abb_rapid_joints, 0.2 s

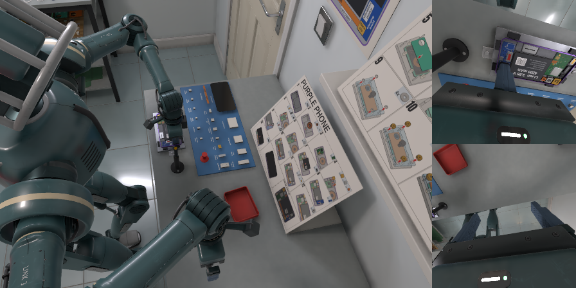R joints -13 124 21 119 -58 78 -144, 356 -320 281, 0 0 -100, 0 -100 0, 110. L joints 74 48 -99 122 -111 79 76, 347 164 28, 0 0 -100, 1 100 0, 0. Torso joints 393. Base. Camera 302 -531 1004, 16 55 -82, 97 -22 4
T_ROB_R: MoveAbsJ [-13.3,124.4,20.9,119.2,-58.2,78.2,-143.8], vmax, fine, tool0;
T_ROB_R: g_MoveTo 110.0;
T_ROB_L: MoveAbsJ [73.7,47.6,-98.7,121.7,-110.8,78.7,76.2], vmax, fine, tool0;
T_ROB_L: g_MoveTo 0.0;
Set_torso [392.6];
Set_base [0.0,0.0,0.0];

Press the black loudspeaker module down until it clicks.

T_ROB_R: MoveAbsJ [-13.2,124.5,21.1,118.9,-57.9,78.4,-143.9], vmax, fine, tool0;
T_ROB_L: MoveAbsJ [73.4,47.9,-98.8,121.6,-110.9,78.4,76.0], vmax, fine, tool0;
T_ROB_L: g_MoveTo 0.4;
Set_torso [391.3];
Set_base [0.2,-0.1,0.0];
